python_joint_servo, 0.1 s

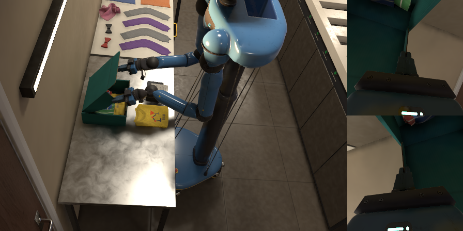R joints -20 -13 109 -37 -37 45, 540 -136 222, 92 -5 -39, 9 99 6, 3. L joints -24 -12 108 -43 -40 53, 537 117 219, 92 7 -39, -11 99 -8, 3. Torso joints 813. Base. Camera 388 1305 1653, -11 -61 -79, -99 0 13
right.servo_j([-0.345, -0.234, 1.905, -0.647, -0.642, 0.780])
right.gripper.move(0.003)
left.servo_j([-0.423, -0.218, 1.881, -0.757, -0.697, 0.931])
left.gripper.move(0.003)
torso.move(0.813)
base.move(0.000, 0.000, 0.000)

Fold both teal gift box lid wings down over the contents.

right.servo_j([-0.359, -0.260, 1.854, -0.802, -0.554, 0.950])
left.servo_j([-0.442, -0.242, 1.828, -0.914, -0.624, 1.104])
